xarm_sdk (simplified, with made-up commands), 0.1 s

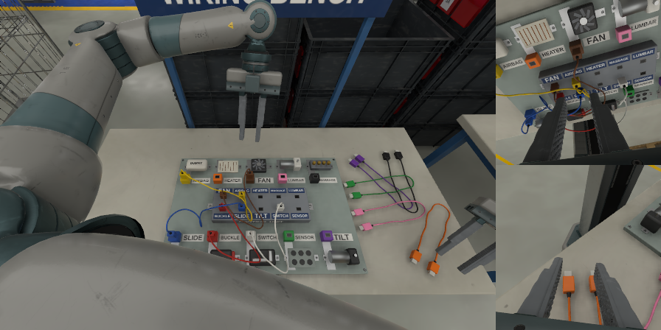R 362 -461 70, -63 39 -67, 53 85 0, 45. L 474 134 217, -47 -8 -88, 17 -99 0, 33. Base. Head 19 57. Camera 122 20 644, 51 17 -84, 32 -95 0
right.set_servo_cartesian([361.7, -461.0, 70.4, 179.9, -47.9, 148.3])
right.set_gripper_position(297)
left.set_servo_cartesian([474.0, 133.9, 217.2, -179.8, 28.2, 10.0])
left.set_gripper_position(217)
base.move(0.0, 0.0, 0.0)
head.move(18.6, 57.2)

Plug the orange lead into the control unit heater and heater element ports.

right.set_servo_cartesian([360.3, -466.5, 47.7, 180.0, -51.5, 157.0])
left.set_servo_cartesian([474.0, 134.0, 217.1, -179.9, 28.2, 10.0])
base.move(0.0, -0.1, 0.0)
